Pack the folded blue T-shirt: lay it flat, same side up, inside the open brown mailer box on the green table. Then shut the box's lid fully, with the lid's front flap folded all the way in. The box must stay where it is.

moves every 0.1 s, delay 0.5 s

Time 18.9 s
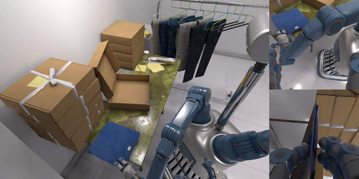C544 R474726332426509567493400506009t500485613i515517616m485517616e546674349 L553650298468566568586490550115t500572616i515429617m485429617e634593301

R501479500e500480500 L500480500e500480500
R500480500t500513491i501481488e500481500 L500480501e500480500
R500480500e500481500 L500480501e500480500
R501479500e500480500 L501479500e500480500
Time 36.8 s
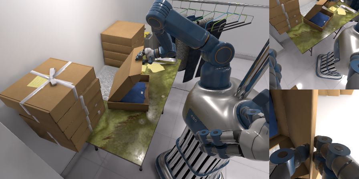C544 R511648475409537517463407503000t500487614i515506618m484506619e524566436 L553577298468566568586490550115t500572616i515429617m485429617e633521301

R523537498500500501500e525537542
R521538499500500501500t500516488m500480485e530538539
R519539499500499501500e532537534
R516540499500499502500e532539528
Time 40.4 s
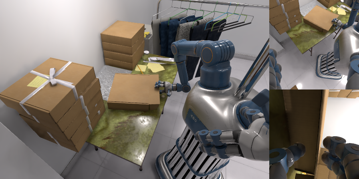C544 R545712473405525517474403502026t500475616i515523617m485524617e576628489 L553577298468566568586490550115t500572616i515429617m485429617e634521301

R502506500499499484500
R501508500498500485500
R499509498494505489500
R498509497491511494500
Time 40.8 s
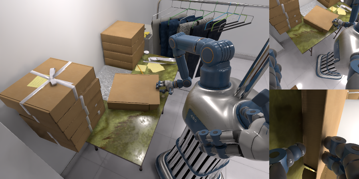C544 R547714473416553514447415504027t500475616i515524617m485524617e569617490 L553577298468566568586490550115t500572616i515429617m485429617e634521301

R497508496490513497500
R497508496489513498500
R496508496489514498500i500499500
R496507496490514498500
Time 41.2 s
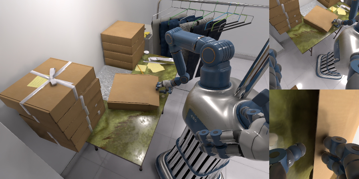C544 R547717472427567513433426509027t500475616i515524617m485524617e563610489 L553577298468566568586490550115t500572616i515429617m485429617e634521301

R496505496490513497500
R496503496489513497500
R496502497490514498500
R496502497490514498500
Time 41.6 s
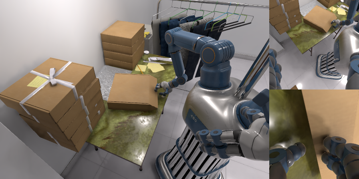C544 R546720471433573516435433535026t500475616i515524617m485524617e563611489 L553577298468566568586490550115t500572616i515429617m485429617e634521301

R496502496490513498500i500501501
R496502496490513497500
R496502497489513497500i500502501
R496502497489513498500
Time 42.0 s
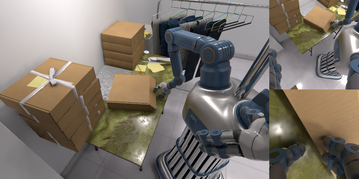C544 R544722469440578518442442558026t500475616i515523617m485524617e563610489 L553577298468566568586490550115t500572616i515429617m485429617e634521301

R495502497490514498500
R495501497490514497500i500501500
R494501497490513497500i500501500
R494501497490513498500
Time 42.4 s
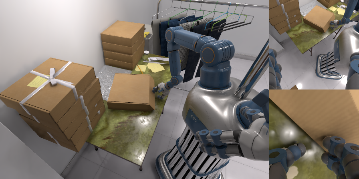C544 R542723467447583516454456577026t500475616i515523618m485524617e564608489 L553577298468566568586490550115t500572616i515429617m485429617e634521301

R494501498489514498500
R494500498489514498500
R494500498490513498500
R493500498490513497500
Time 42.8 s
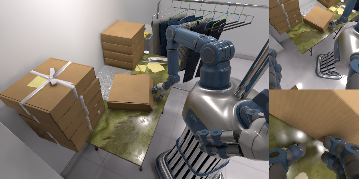C544 R540724466453587514471470591026t500475616i515524618m485524617e564606490 L553577298468566568586490550115t500572616i515429617m485429617e634521301

R493499498489513497500
R493499499490512498500i501501500
R494500500494508499500
R495502500
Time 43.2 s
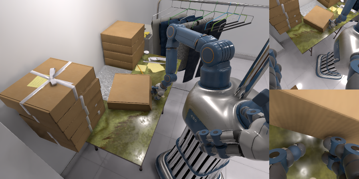C544 R537724464459591508493488599027t500475616i515524618m485524617e566604491 L553577298468566568586490550115t500572616i515429617m485429617e634521301

R493502500
R493501500
R493501500
R494500501
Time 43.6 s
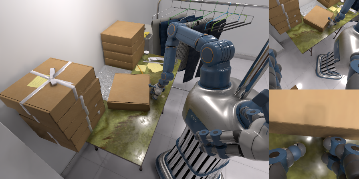C544 R534724464463593503508500600027t500475616i515524617m485524617e566603491 L553577298468566568586490550115t500572616i515429617m485429617e634521301

R497500501i501500500
hold
hold
hold
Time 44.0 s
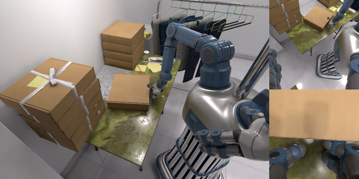C544 R532725464463593503507500600027t500475616i515524617m485524617e564603490 L553577298468566568586490550115t500572616i515429617m485429617e634521301

hold
hold
hold
hold
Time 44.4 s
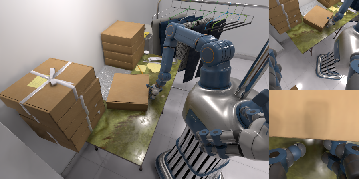C544 R531725464463593503507500600027t500475616i515524617m485524617e564603490 L553577298468566568586490550115t500572616i515429617m485429617e634521301

R507496499t500497500i502503500m500503500
R514489498
R516474499500503502500t500492500i500508500m500508500
R514460499501507504500t500497500i499502500m500503500
R509453499501510505500t500493500i499507500m500507500e520465505
R503452499501510506500t500498500i499502500m500503500e518465502
R501456500501510505500t500493500i500508500m500508500e514466499
R501461500501509505500t500498500i500503500m500502500
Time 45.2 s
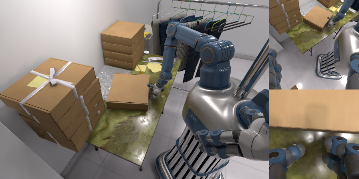C544 R535721464462593503508500600031t500472616i517526617m485526617e568598492 L553577298468566568586490550115t500572616i515429617m485429617e634521301

R501467500501507504500t500493500i500507500m500507500
R500474500500506503500t500493500i500507500m500506500
R500486500t500494500m500506500
R500496500500501501500
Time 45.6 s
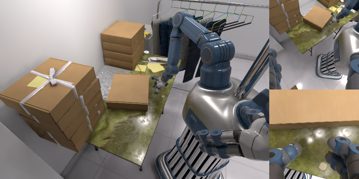C544 R538701463456589510522499598042t500467616i515531617m485532617e575583493 L553577298468566568586490550115t500572616i515429617m485429617e634521301

hold
hold
hold
hold
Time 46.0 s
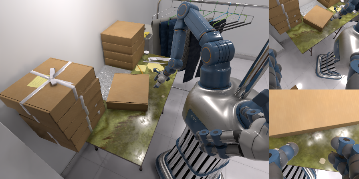C544 R538688463453587516532500595055t500460616i515538617m485538617e578573491 L553577298468566568586490550115t500572616i515429617m485429617e634521301

hold
hold
hold
hold
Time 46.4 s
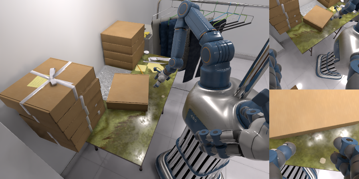C544 R538687463453587516532500595060t500458616i515541617m485540617e578574491 L553577298468566568586490550115t500572616i515429617m485429617e634521301

hold
hold
hold
hold
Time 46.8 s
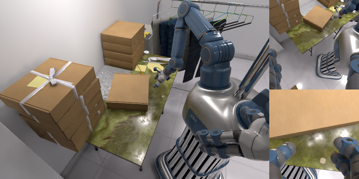C544 R538688463453587516532500595060t500458616i515541617m485540617e578574491 L553577298468566568586490550115t500572616i515429617m485429617e634521301

hold
hold
hold
hold
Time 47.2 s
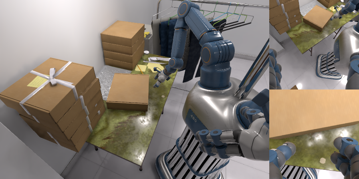C544 R538687463453587516532500595060t500458616i515541617m485540617e578574491 L553577298468566568586490550115t500572616i515429617m485429617e634521301

done
